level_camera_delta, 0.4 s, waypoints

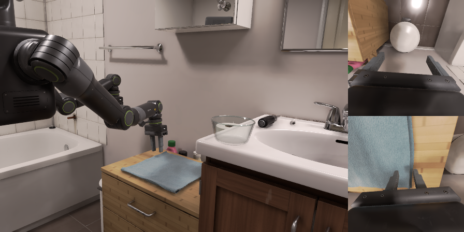R -71 432 1217, 10 99 -8, -79 12 61, 37. L -330 324 1427, 0 100 0, -77 0 64, 110. Camera 479, 1 21 98, 100 -3 0

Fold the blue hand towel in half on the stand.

R503532503500500500500 L500500500
